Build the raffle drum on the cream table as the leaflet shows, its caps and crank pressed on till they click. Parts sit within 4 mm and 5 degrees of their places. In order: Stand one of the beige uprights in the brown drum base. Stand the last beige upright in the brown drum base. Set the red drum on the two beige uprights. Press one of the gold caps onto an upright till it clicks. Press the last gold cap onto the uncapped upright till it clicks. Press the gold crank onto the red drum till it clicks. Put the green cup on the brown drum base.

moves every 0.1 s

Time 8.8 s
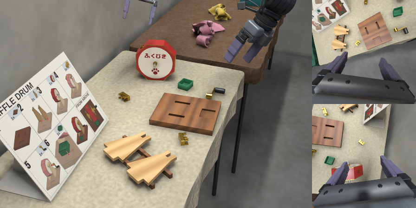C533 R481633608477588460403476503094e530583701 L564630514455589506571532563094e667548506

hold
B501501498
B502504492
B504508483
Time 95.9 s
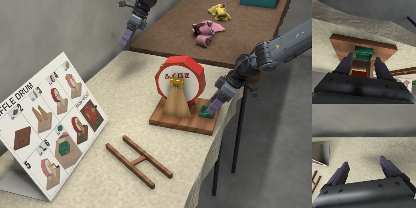C533 R465665625453585479507528596091e489570714 L551689537450586512472498404065e634579493

L520462493484503497500
L523461490483505496500
L525469485484509497500
L523480482487512497500
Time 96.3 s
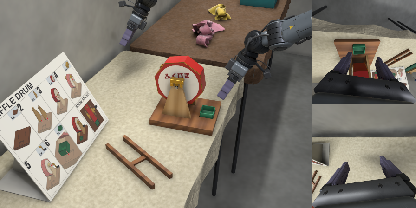C533 R465665625453585479507528596091e489570714 L560673533455589495465477409071e644569491

L516490487491511498500
L506497493494508499500
L501500499e498498498
L500500500499501500500
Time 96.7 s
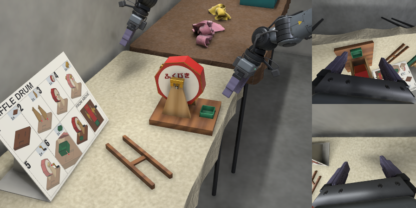C533 R465665625453585479507528596091e489571714 L566669529456589490452467419094e647565490

L500500499
hold
hold
hold
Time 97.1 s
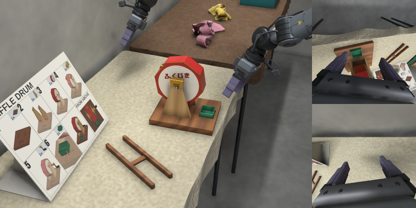C533 R465665625453585479507528596091e489571714 L566669529456589490452467419094e646565489

hold
hold
hold
hold
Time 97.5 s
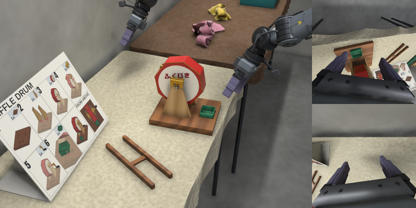C533 R465665625453585479507528596091e489571714 L566669529456589490452467419094e646565489

hold
hold
hold
hold
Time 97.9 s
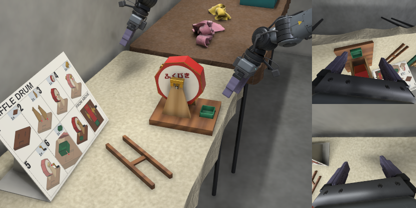C533 R465665625453585479507528596091e489571714 L566669529456589490452467419094e646565489

done
